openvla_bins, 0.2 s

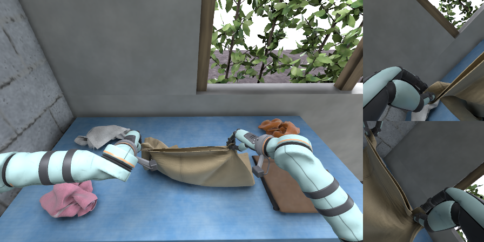R 173 87 593, -21 48 85, -45 -82 35, 0, tips 18 40 102, 18 51 107, 4 36 101. L -148 88 592, -4 46 89, 8 89 -45, 0, tips 21 -38 102, 19 -51 106, 4 -41 101. Base. Head 0 35. Camera 1479, 0 -79 -62

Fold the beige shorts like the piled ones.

127 125 132 128 128 128 0 128 128 128 128 128 128 128 128 128 128 125 132 128 128 128 0 128 128 128 128 128 128 128 128 128 123 128 128 128 128
